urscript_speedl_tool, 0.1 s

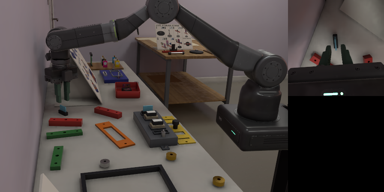R -290 379 1066, 0 100 0, 66 0 75, 24. Base. Camera 443, 1 32 95, 100 -4 0

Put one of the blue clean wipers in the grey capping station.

speedl(in_tool([0.002, -0.001, 0.092, 0.00, 0.00, 0.00]), a=5)
rq_move(200)
set_base([0.000, 0.000, 0.00])
